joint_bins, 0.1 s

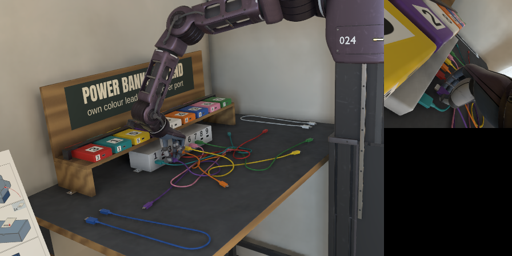R joints 61 81 -123 72 -78 68 -9, 146 -546 875, -4 1 -100, -100 6 4, 11, tips 13 27 105, 20 50 105, 6 50 105, -8 36 47, -18 35 43. Torso joints 809. Base. Camera 1058 238 1322, -76 -58 -29, -59 81 -9

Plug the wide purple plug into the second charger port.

127 127 128 124 130 128 124 0 128 128 128 128 128 128 128 128 128 128 128 128 128 128 128 128 128 128 128
